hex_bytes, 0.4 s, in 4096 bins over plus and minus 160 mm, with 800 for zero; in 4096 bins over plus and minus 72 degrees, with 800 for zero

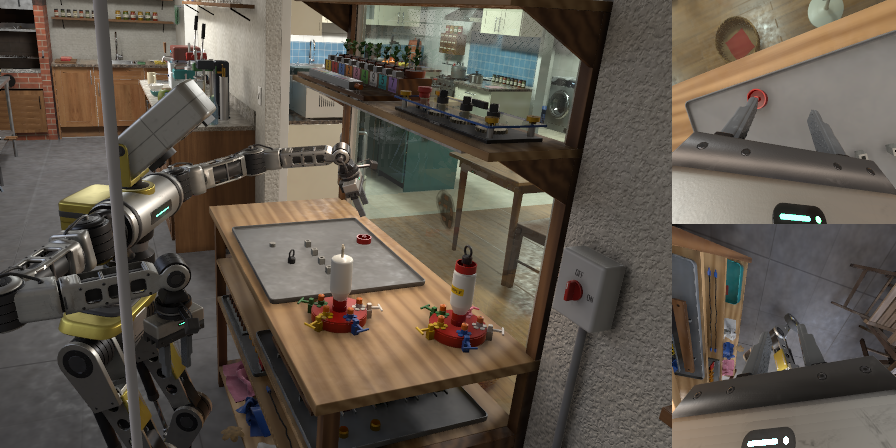R -290 695 1008, 0 100 0, -63 0 -78, 37. L 125 624 1872, 41 90 15, -14 22 -96, 70. Base. Camera 796, 2 35 94, 100 -5 0

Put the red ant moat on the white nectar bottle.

800800800800800800AA5668503C408188785675C6800800800
